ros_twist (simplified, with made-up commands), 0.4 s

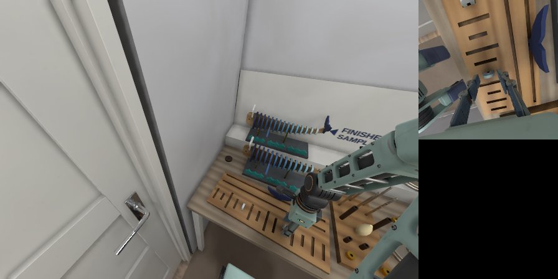R 334 -5 62, 0 0 -100, 100 -9 0, 50. Base. Camera -4 173 699, 69 34 -64, 44 -90 0

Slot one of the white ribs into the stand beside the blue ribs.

twist: {linear: {x: 0.003, y: -0.002, z: -0.053}, angular: {x: -0.02, y: -0.01, z: 0.00}}
gripper: {position: 0.028}
cmd_vel: {linear: {x: 0.000, y: 0.000}, angular: {z: 0.000}}
